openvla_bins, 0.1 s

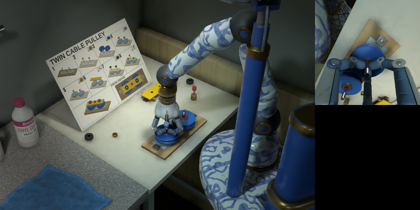R 34 99 1600, 0 78 63, -84 -33 42, 8, tips 0 -13 129, 10 6 129, -10 6 128. Base. Camera 1130, 0 -78 -63

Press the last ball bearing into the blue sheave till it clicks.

128 123 124 128 128 128 23 128 127 128 129 129 128 127 129 128 128 128 128
